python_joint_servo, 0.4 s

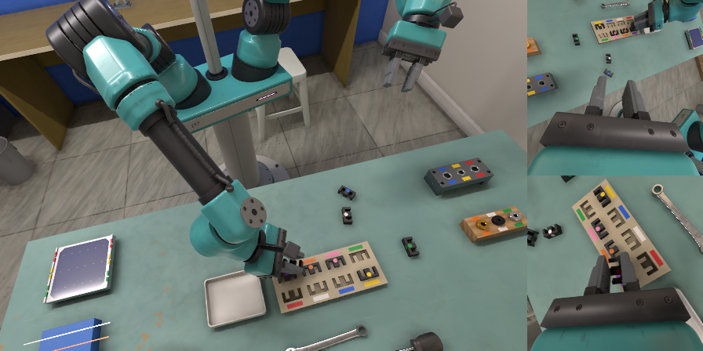R joints -2 53 77 39 29 96, 775 -122 71, 40 60 -69, 79 -60 -6, 20. L joints 9 19 116 -130 -31 -94, 623 214 290, 43 -60 -67, -68 -71 19, 28. Camera 953 -221 663, -56 20 -80, 45 89 -9
right.servo_j([-0.043, 0.932, 1.352, 0.679, 0.509, 1.672])
right.gripper.move(0.020)
left.servo_j([0.160, 0.331, 2.022, -2.263, -0.541, -1.641])
left.gripper.move(0.028)

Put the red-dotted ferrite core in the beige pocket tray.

right.servo_j([-0.040, 1.028, 1.118, 0.395, 0.791, 1.696])
right.gripper.move(0.000)
